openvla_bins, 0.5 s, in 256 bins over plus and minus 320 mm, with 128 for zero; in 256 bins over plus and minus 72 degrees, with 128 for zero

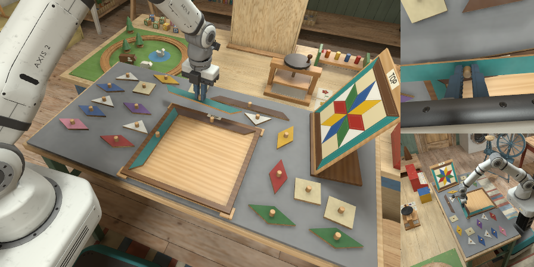R 0 -129 938, 0 67 74, 88 35 -32, 12. Camera 680, 1 -69 -72

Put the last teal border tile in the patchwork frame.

150 161 96 131 187 181 16
